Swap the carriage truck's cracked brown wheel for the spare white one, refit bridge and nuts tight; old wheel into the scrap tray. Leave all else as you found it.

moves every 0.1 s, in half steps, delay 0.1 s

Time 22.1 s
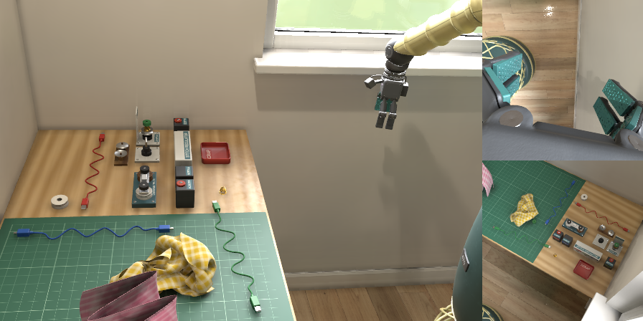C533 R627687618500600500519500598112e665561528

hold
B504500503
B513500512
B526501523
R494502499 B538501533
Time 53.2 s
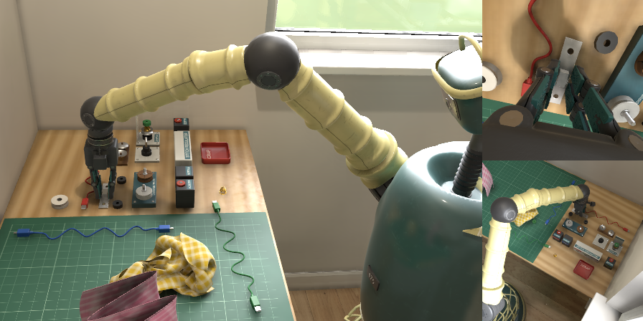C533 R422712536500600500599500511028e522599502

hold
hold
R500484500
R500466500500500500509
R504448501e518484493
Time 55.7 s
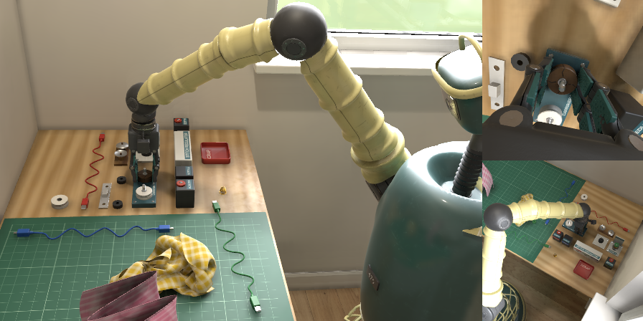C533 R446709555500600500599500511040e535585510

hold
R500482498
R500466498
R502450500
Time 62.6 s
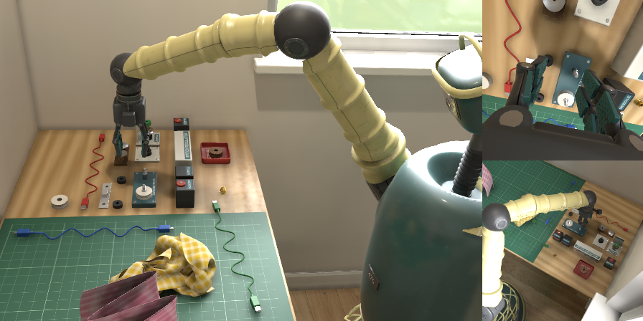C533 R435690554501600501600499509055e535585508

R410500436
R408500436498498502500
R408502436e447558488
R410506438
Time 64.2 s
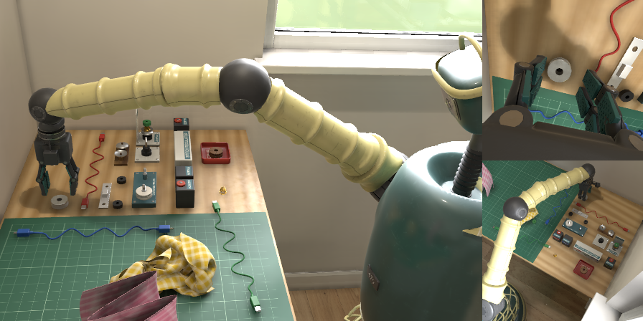C533 R396703526500600500599500511058e509614503

R493540495
R498540498
R502526498
R500510498
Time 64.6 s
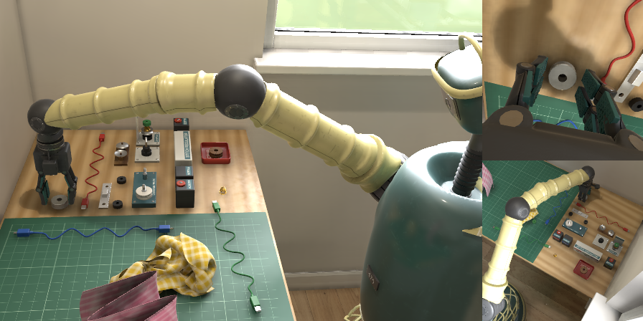C533 R394711525501600500599500512055e506618503

hold
R500500500500500500477
hold
hold
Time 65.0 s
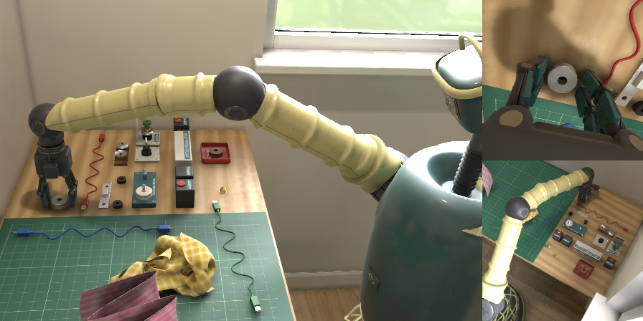C533 R394712525500600500599500512049e506618503

hold
hold
hold
R500486498
R500468498
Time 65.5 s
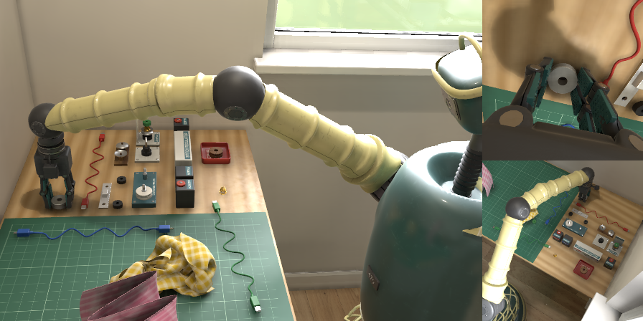C533 R394712525500600500599500512040e506618503

R502442500
R509426506
R537430521500500500490e536452495
R564444537e552436492
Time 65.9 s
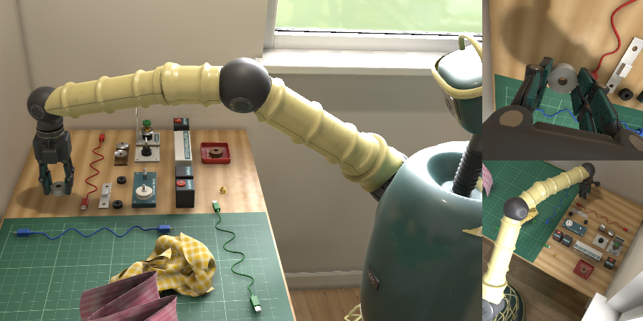C533 R396700526500600500599500512040e509614504

R585466545e558430497
R592486550
R594498553
R595500555
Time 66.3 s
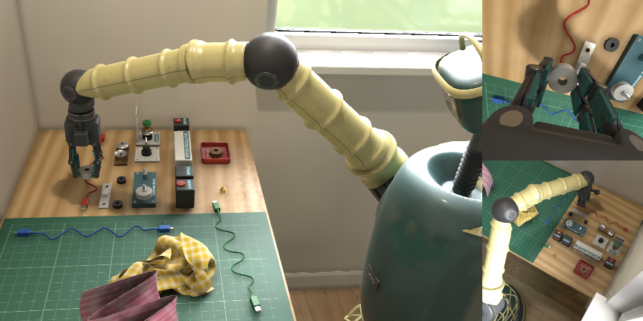C533 R414694536499600499599501512040e521599503

R595498555
R594498553
R590502550
R583506546
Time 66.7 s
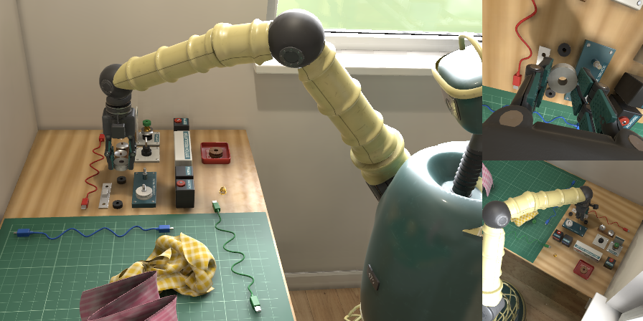C533 R434694548499600499599501512040e533587505

R561514534
R539522522
R517534509
R506542501
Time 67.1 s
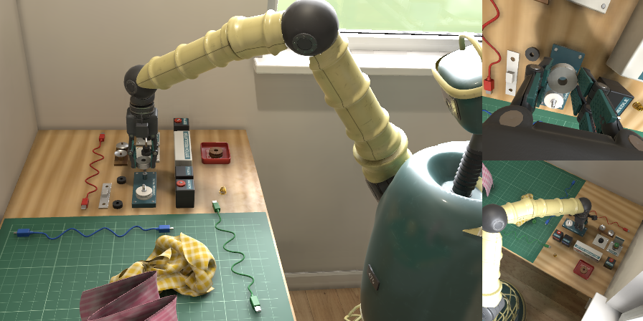C533 R446698555500600499599500512040e540581508

R500534500
R500518500
R502510500
R500510498
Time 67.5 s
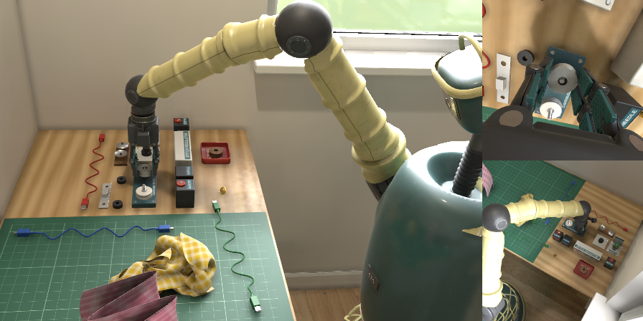C533 R446704555500600500599500512040e537583509

R500508500
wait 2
R498508500
R496508499
R496506497
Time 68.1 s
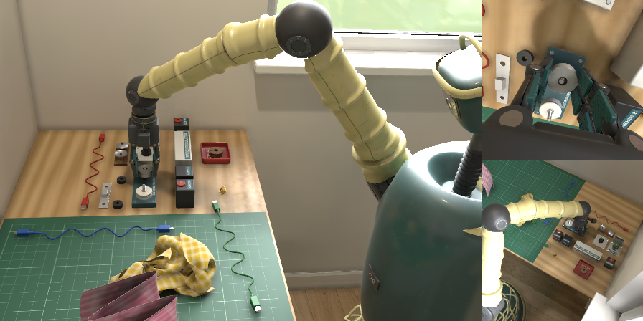C533 R446704555500600500599500512040e537583509

R500502498
R503496496
hold
R504498499
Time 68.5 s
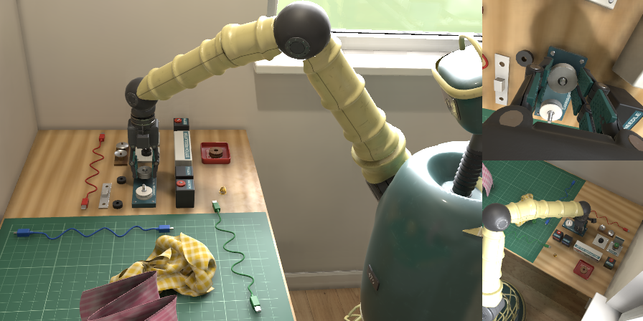C533 R446705554500600500599500512040e536584509

R504498501
hold
R504500503
R502500502
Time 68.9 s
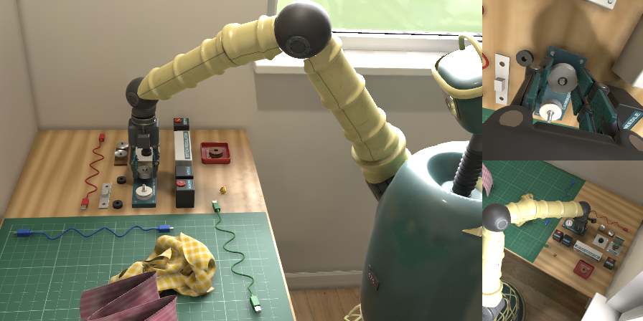C533 R446705555500600500599500512040e537583509

R500500502
hold
R498498500
R500500498
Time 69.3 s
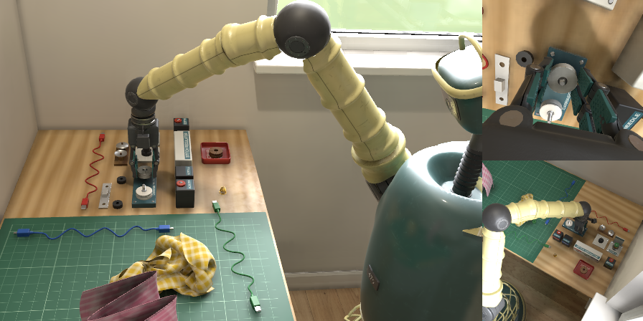C533 R446705555500600499599500512040e536584510

R502500498
hold
hold
R500510500
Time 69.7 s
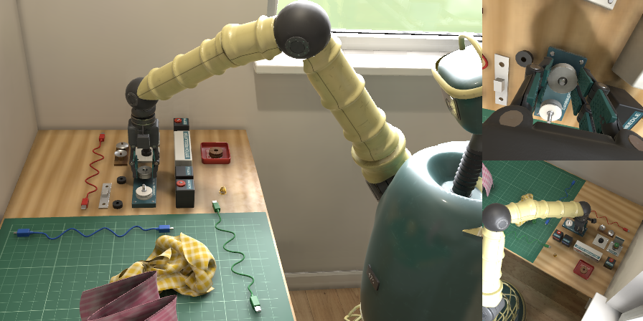C533 R446705555500600500599500512040e537584509

R500520500
R500518500
R502508500500500500513
R502502498
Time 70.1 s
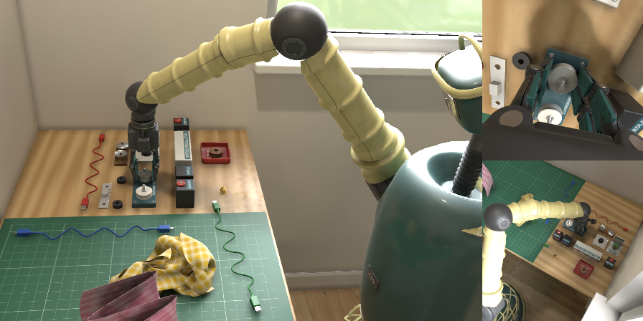C533 R446708555500600499599500512040e535585510

hold
hold
hold
hold
R500484500
